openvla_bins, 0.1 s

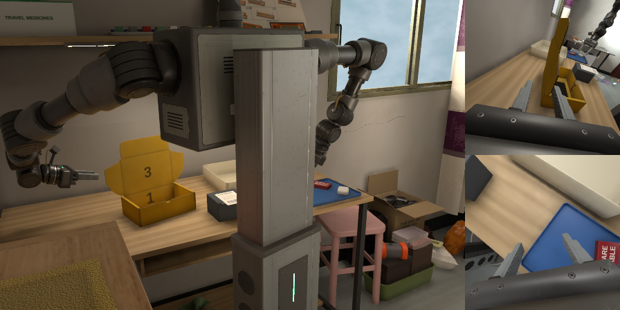R 282 85 1506, -40 84 37, 28 -27 92, 75. L -505 74 1357, 76 6 64, 62 18 -76, 38. Base. Camera 593, -3 -96 -27

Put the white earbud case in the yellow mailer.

151 127 133 127 132 125 173 128 128 128 128 128 128 88 128 128 128
